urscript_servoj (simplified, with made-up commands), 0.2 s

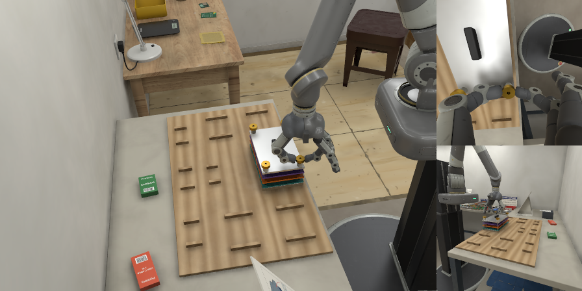R joints 25 20 43 138 -36 35 -148, 399 92 103, 0 0 -100, -100 0 0, 21, tips 0 -24 157, 30 94 176, 0 20 159, -30 96 176. Torso joints 813. Base. Camera 560 1025 966, 6 -76 -65, -100 -2 -7
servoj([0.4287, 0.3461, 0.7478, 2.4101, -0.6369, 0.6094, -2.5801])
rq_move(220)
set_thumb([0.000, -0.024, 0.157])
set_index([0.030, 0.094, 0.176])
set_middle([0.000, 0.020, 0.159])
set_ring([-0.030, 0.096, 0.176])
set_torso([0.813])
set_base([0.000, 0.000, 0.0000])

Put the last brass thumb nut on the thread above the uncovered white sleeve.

servoj([0.3343, 0.3250, 0.6443, 2.4082, -0.5556, 0.5886, -2.1817])
rq_move(245)
set_thumb([0.000, -0.019, 0.156])
set_middle([0.000, 0.012, 0.156])
